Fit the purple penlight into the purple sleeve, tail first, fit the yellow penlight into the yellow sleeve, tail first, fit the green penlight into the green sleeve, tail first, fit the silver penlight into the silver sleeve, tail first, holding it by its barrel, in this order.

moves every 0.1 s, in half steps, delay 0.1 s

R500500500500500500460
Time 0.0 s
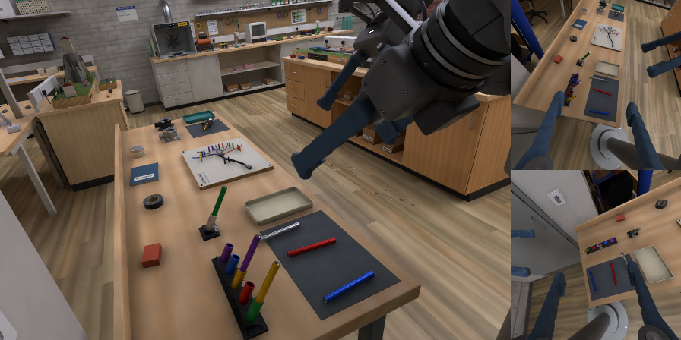C528 R537547392442573465472523593124e596545482 L525544340472573562589497545124e531546234

R497506498500500500460
R490514494501502498460
R474532485
R456552476502506497500
R442570465505506496460
R431582459505508496460
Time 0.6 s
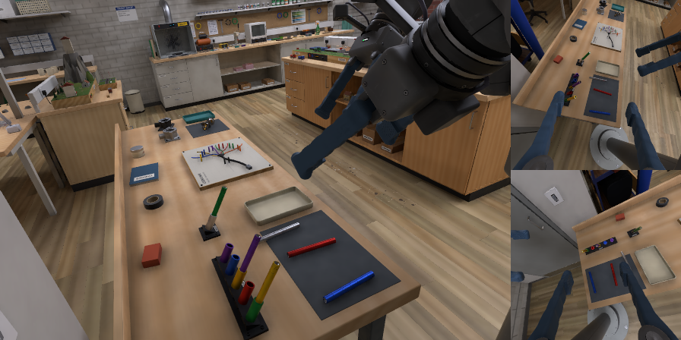C528 R533551390442574466474523594085e593547481 L525544340472573562589497545124e531546234

R423590457505510496460
R423594457505510496500
R421594456505510496500
R422592455505510496500
R423592457505510496500
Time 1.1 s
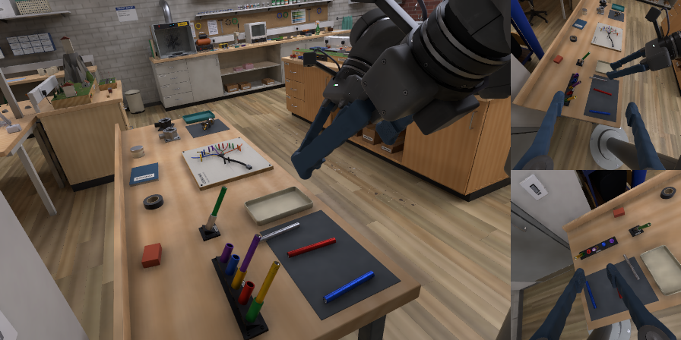C528 R516572380444578473481520596044e579555469 L525544340472573562589497545124e531546234

R423592457505510496500e453528444
R425590458505508496500e457520446
R427588459505508496500e459508450
R433584465e465506456
R442578472501504498500e473508462
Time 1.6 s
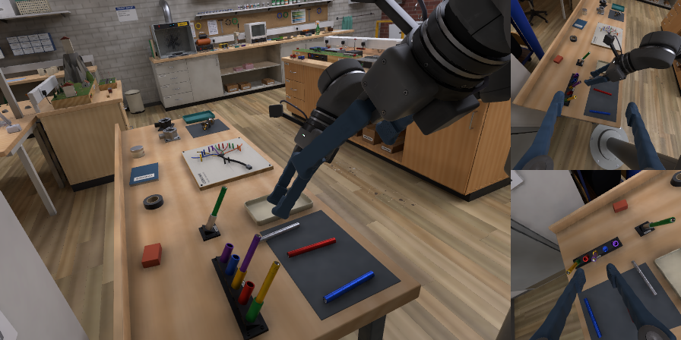C528 R499592371446581479488517598044e569559457 L525544340472573562589497545124e531546234

R448574478500504500500e480508470
R453572481e484516471
R457566483
R462560486
R470548488
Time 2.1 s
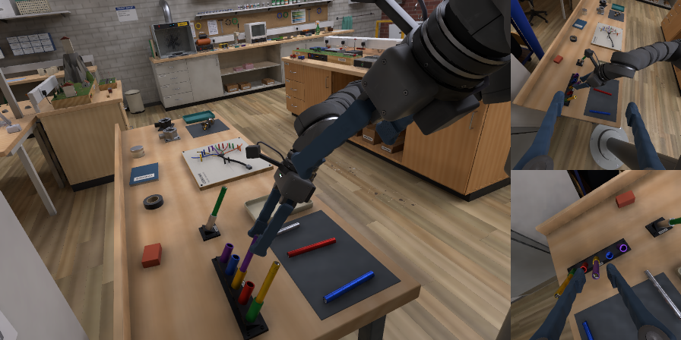C528 R490606367446582481491517598044e566561452 L525544340472573562589497545124e531546234

R479534493
R489520496
hold
hold
hold
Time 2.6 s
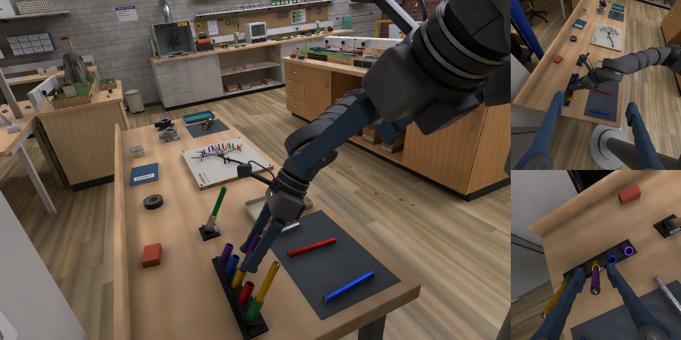C528 R485614365446582481491517598044e565566448 L525544340472573562589497545124e531546234

R500500500500500500460
R500500500500500500460
R500500500500500500460
hold
R500500500500500500472
hold
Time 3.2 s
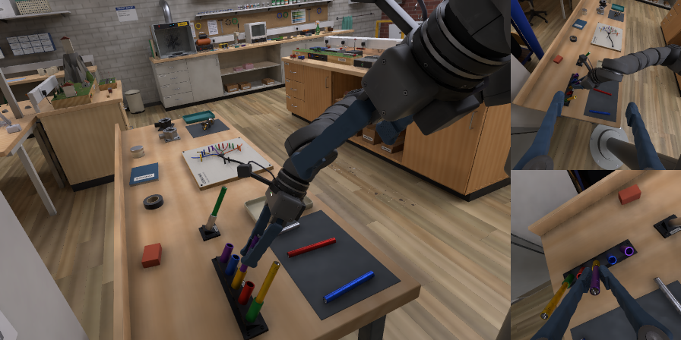C528 R485614365445582481491517598012e565566448 L525544340472573562589497545124e531546234

R500498500
R505490503
R510478506
R522458510
R532440513
R540422518
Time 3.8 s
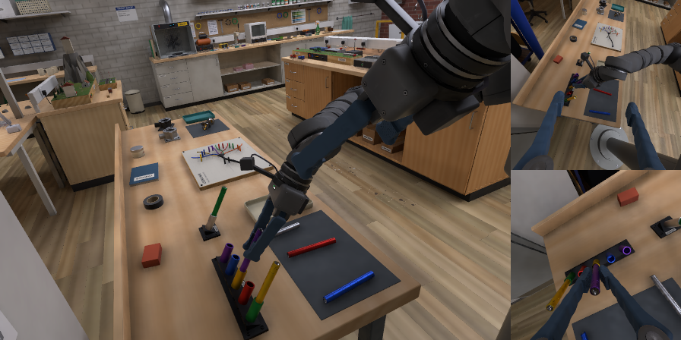C528 R487609366445581480490517598012e566564450 L525544340472573562589497545124e531546234

R546414521
R543416526
R533428532
R509456546
R486482558
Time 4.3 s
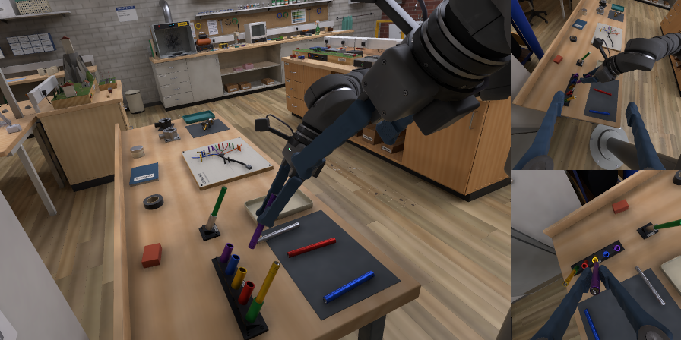C528 R496591373445581481490517598012e569553459 L525544340472573562589497545124e531546234

R462512573
R449530575501498498500
R448540565
R454542545
R465540522
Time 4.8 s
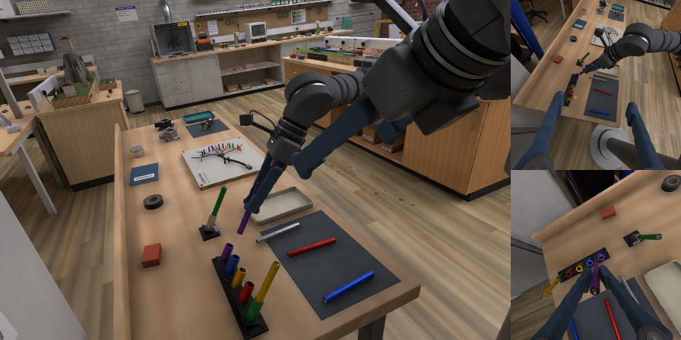C528 R487597387447582480490517598012e574556463 L525544340472573562589497545124e531546234

R474536506
R483528497
R490518497
hold
R498504499
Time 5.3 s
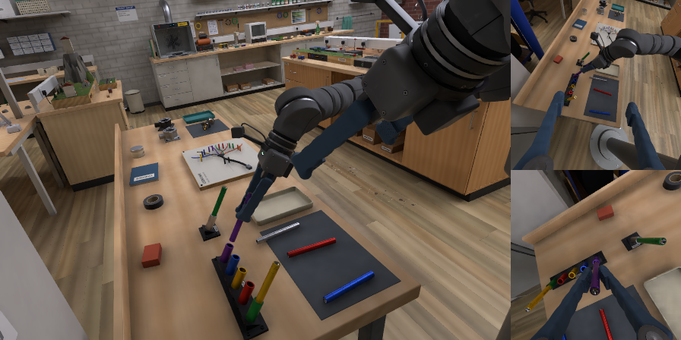C528 R483602387446582481490516598012e573559462 L525544340472573562589497545124e531546234

hold
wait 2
R499504497499500502500
R497506496
R496510495
R495510497
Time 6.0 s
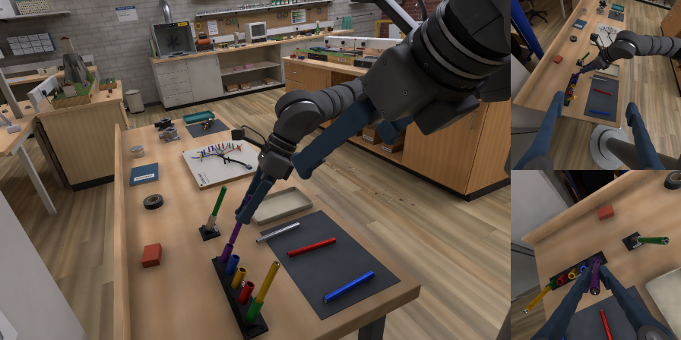C528 R482603387446582480490517598012e573560462 L525544340472573562589497545124e531546234

R495510497
R494510499
R494510499
R494512499
R495512497
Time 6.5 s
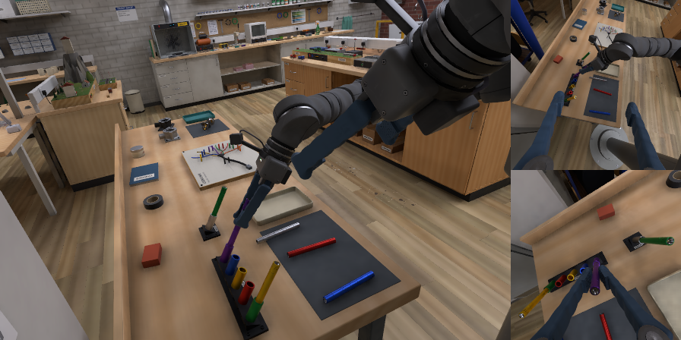C528 R481606386446582480490517598012e573561460 L525544340472573562589497545124e531546234

R495512497
R495510497
R495510497
R493510496
R493512496
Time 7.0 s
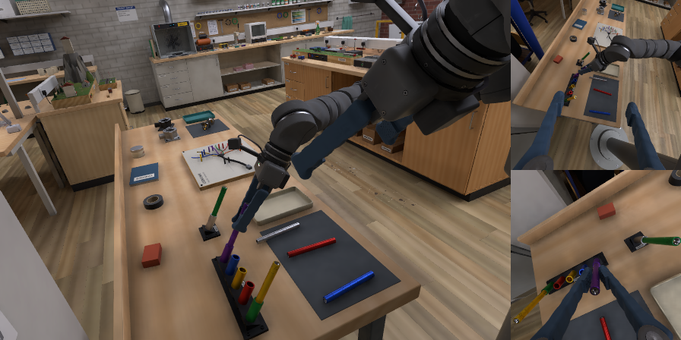C528 R480608386445582480490517598012e572563459 L525544340472573562589497545124e531546234

R493512496
R495512497
R495510497
R495510497
R495510497
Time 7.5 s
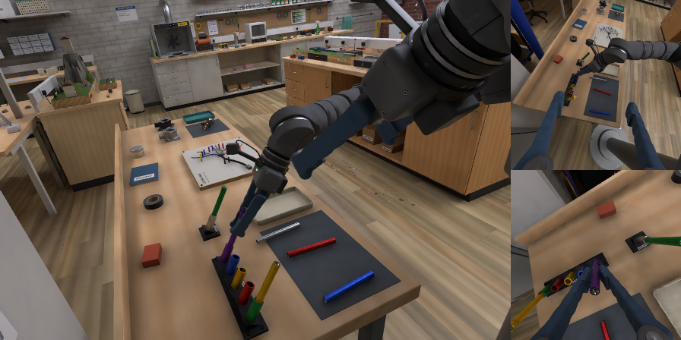C528 R479610385445582480490517598012e572564458 L525544340472573562589497545124e531546234

R495512497
R493512496
R493512496
R493510496
R495510497
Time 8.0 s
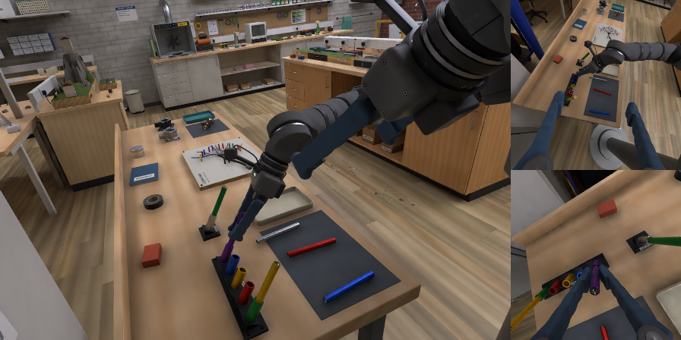C528 R477613384446582480490517598012e571565457 L525544340472573562589497545124e531546234

hold
hold
hold
R500500500
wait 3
R500500500500500500531
R498502499
hold
R498504499
hold
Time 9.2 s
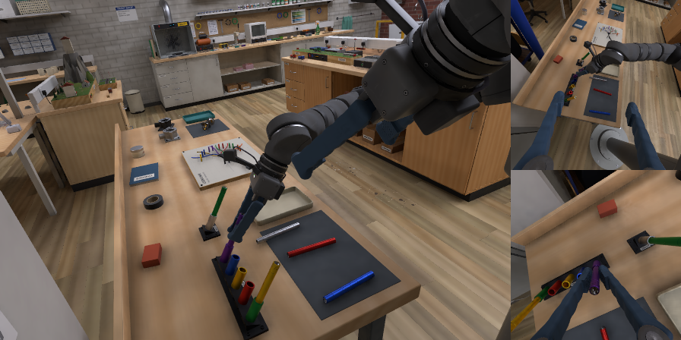C528 R477614384445581480490517598018e571566456 L525544340472573562589497545124e531546234

hold
hold
hold
R505490503 L497492494500498500500
R515476506 L491480483500496500500
R528454511 L481458464500494500500
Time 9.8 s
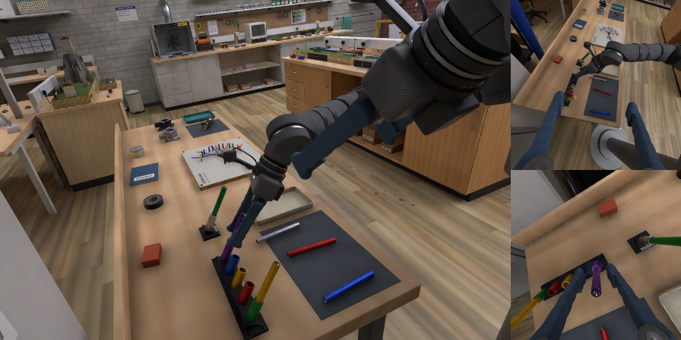C528 R477614384445581480490517598044e571566457 L525544340471573562589497545124e531546234

R542436512 L473440450500490500500
R552428501 L469430441500488500500
R557430484 L468428439500488500500
R560446453 L474442449500490500500
R560458426 L481458464500492500500
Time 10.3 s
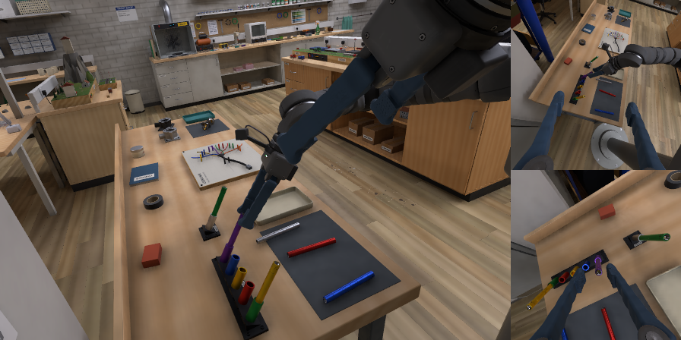C528 R487600384445581480490517598044e573558462 L519531329467573560586496552124e536538227

R560470405 L491480483
R561478394 L495490493
R559480393 L499498497
R555484393498500499500e452458439
R544494405e455460441
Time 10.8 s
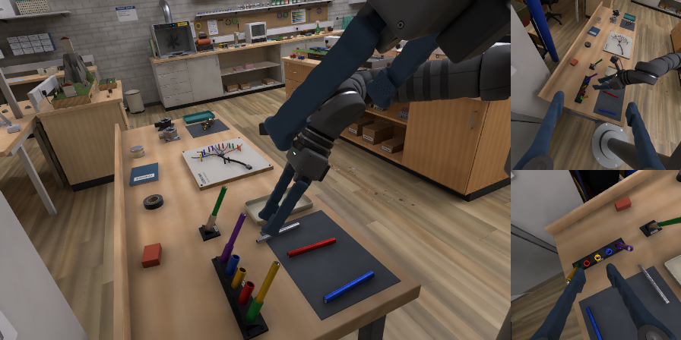C528 R499594366445581480490517598044e566554455 L517527326465573559584496554124e537536226

R526508421e462462445
R502532444e472484455
R479550463
R463568475
R456574480e489534471
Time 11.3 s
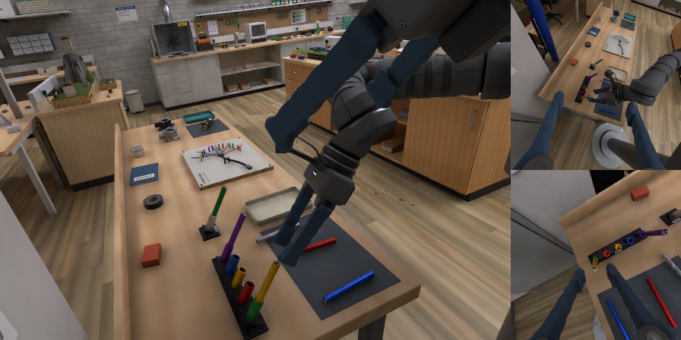C528 R502599349445581480490517598044e559550442 L518527326465573559584497554124e537536226

R457570483500500500500e490520472
R462560486e490516476
R474544490e494516483
R483530493
R490516497
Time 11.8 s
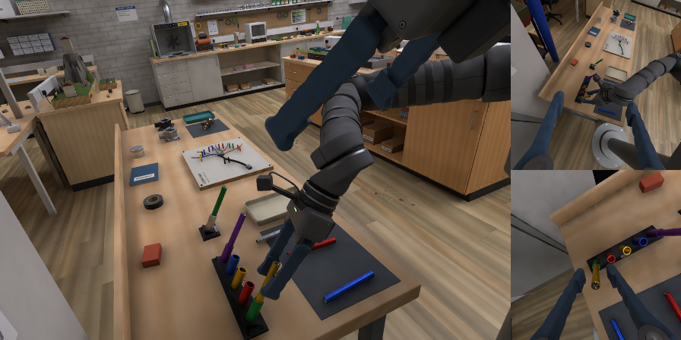C528 R494612346446582480490517598044e557554437 L518527326465573559584497554124e537536226

hold
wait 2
R500498500500500500460
R500500500500500500460
R500500500500500500460
hold
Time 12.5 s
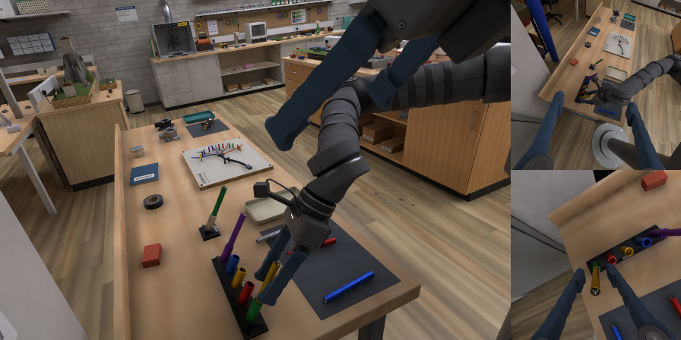C528 R493613346446582480490517598038e557555437 L518527326465573559584496554124e537536226

R500500500500500500472
hold
R502498501
R505490503
R510480506
R520460509
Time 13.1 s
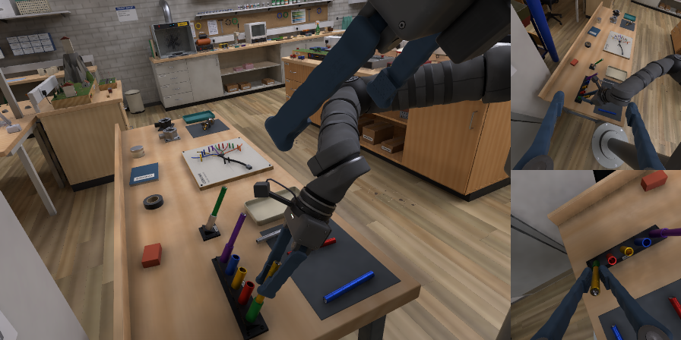C528 R494612346446582480490517598012e557554438 L518527326465573559584496554124e537536226

R532442513
R540424518
R546416521
R541416525
R534426530
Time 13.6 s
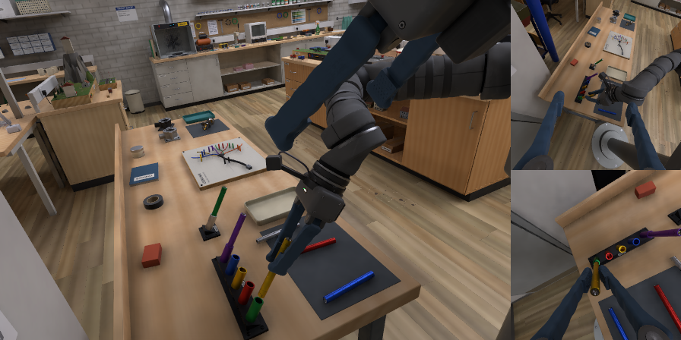C528 R501598349445581480490517598012e559544444 L518527326465573559584496554124e537536226

R511452545
R489480558
R465508572
R449526575
R448538565
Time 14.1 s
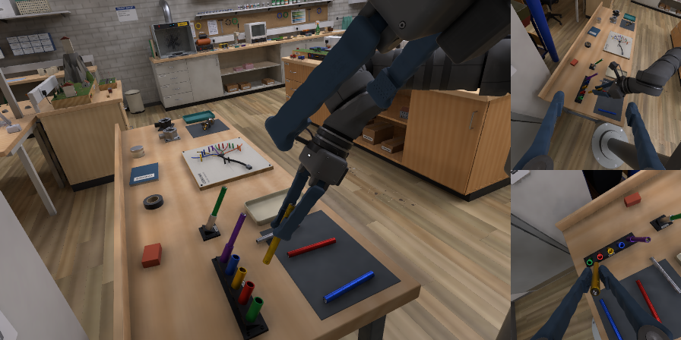C528 R500592361446582480490517598012e564543453 L518527326465573559584496554124e537536226

R453542547
R466540524
R474538506
R482528499
R489520496
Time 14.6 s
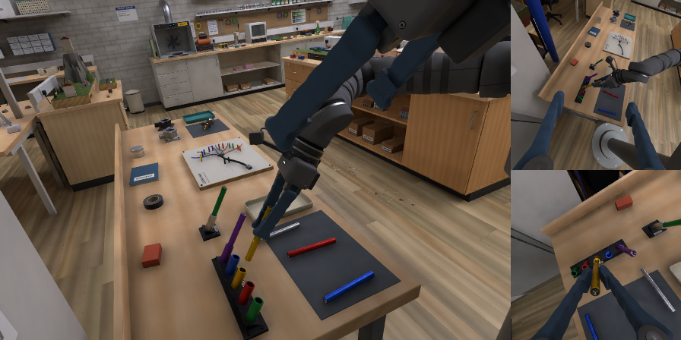C528 R492600368446582480490517598012e566549455 L518527326465573559584497554124e537536226

hold
hold
hold
R500500500
R498504499501500498500
R497506498
